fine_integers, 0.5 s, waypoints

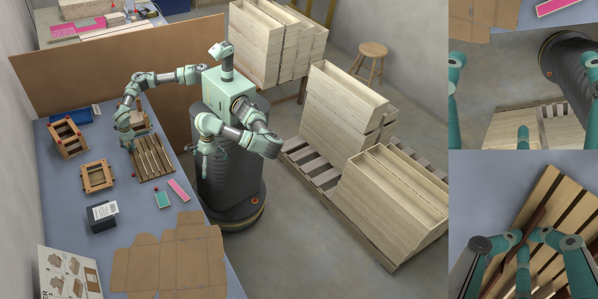R 564 -216 39, 0 0 -100, -98 18 0, 10, tips 0 -9 147, 13 8 146, -13 7 147. L 382 354 319, 0 0 -100, 24 -97 0, 142, tips 0 82 147, 71 -41 147, -71 -41 147. Base. Camera 911 1228 1444, -40 -57 -72, -82 58 0
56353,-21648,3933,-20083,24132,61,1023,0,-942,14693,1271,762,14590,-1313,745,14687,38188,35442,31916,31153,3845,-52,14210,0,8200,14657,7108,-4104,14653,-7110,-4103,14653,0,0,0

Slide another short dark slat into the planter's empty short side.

55819,-22951,14649,-16631,26718,-134,0,0,-175,14353,661,154,14222,-597,55,14257,38197,35461,31905,31150,3844,-55,14210,0,8201,14657,7109,-4105,14653,-7110,-4103,14653,5,4,4
